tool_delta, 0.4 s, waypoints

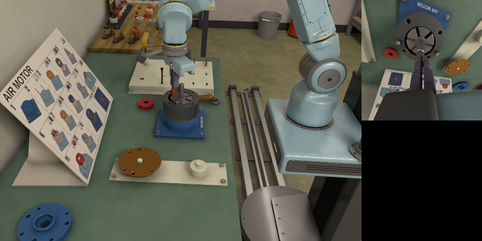R -10 439 807, 0 100 -1, 46 -1 -89, 4. Base. Camera 574, 1 58 81, 100 -2 0

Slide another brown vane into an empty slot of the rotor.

R500500509500500500496 B500500500
